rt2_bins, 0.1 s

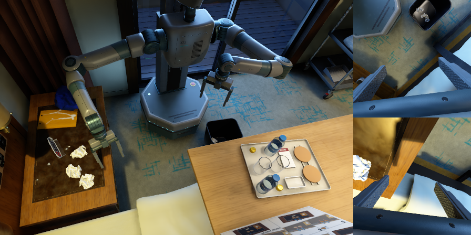R 545 -601 566, 46 12 -88, -23 97 1, 111. L 458 12 775, 6 -6 -100, 69 72 0, 128. Base. Camera 1103 -545 1769, -49 26 -83, 35 93 9

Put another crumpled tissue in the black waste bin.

0 131 107 134 128 129 117 33 128 128 128 128 128 128 0 128 128 128
